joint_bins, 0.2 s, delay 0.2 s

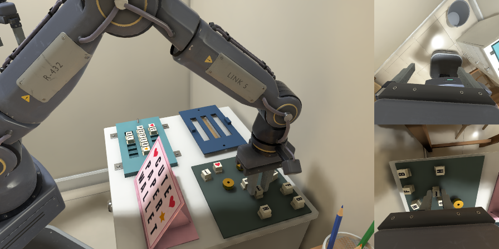R joints 40 36 -20 77 0 53 -100, 353 -619 751, -1 0 -100, -71 71 1, 23. L joints -28 7 -9 107 -19 73 26, 368 167 958, 0 0 -100, 0 -100 0, 110. Torso joints 399. Base. Camera -94 -667 1226, 72 37 -58, 46 -89 -1

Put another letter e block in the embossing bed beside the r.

128 128 128 128 128 128 128 30 128 128 128 128 128 128 128 255 128 128 128 128
